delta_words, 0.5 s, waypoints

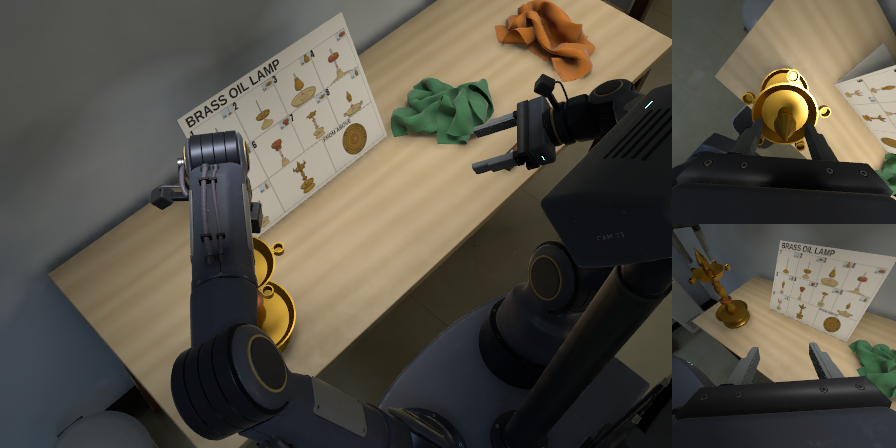R 250 910 754, -81 57 11, 14 0 99, 71. L -150 907 548, 0 100 0, 7 0 100, 60. Base. Camera 1199, 0 84 55, 100 0 0

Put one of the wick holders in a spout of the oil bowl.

R right 0 L up 15 ccw 66 B501500500
